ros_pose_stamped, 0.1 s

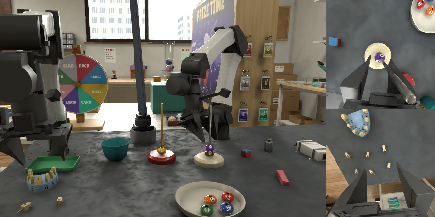R 399 -295 115, -2 5 -100, 9 100 4, 75. L 267 146 79, 42 4 -91, 23 -97 6, 46. Camera 961 -207 321, -94 28 -20, 28 96 0
right_pose: {position: {x: 0.3987, y: -0.2949, z: 0.1152}, orientation: {x: -0.044, y: -0.999, z: -0.023, w: 0.012}}
right_gripper: {position: 0.0750}
left_pose: {position: {x: 0.2666, y: 0.1460, z: 0.0788}, orientation: {x: 0.969, y: 0.118, z: 0.217, w: 0.005}}
left_gripper: {position: 0.0457}

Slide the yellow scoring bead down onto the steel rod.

right_pose: {position: {x: 0.3986, y: -0.2948, z: 0.1151}, orientation: {x: -0.044, y: -0.999, z: -0.023, w: 0.012}}
left_pose: {position: {x: 0.2436, y: 0.1368, z: 0.0980}, orientation: {x: 0.974, y: 0.064, z: 0.217, w: 0.020}}
